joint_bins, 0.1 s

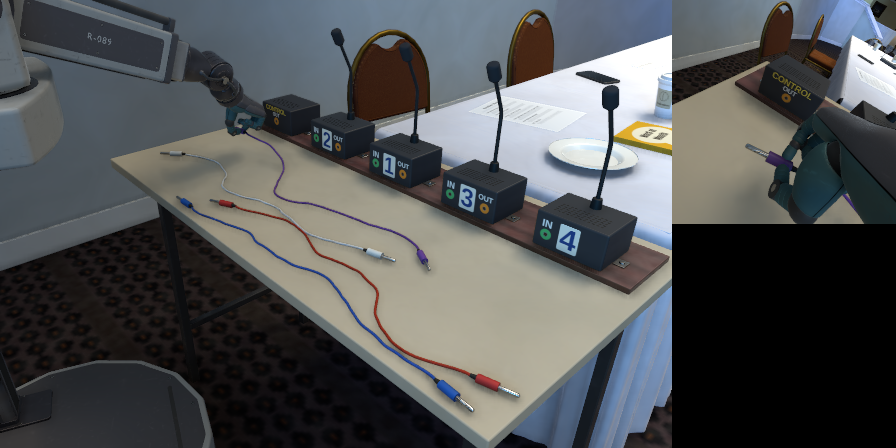R joints -30 67 18 18 -30 -2, 518 335 51, -11 23 -97, 91 42 -1, 0, tips 18 37 105, 19 56 103, 7 33 70, -8 29 64, -17 31 57. Torso joints 697. Base. Camera 244 -1013 549, 32 81 -49, 93 -37 -1

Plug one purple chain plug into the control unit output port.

123 129 128 102 129 167 0 128 128 128 128 128 128 128 128 128 128 128 128 128 128 128 128 128 128 128
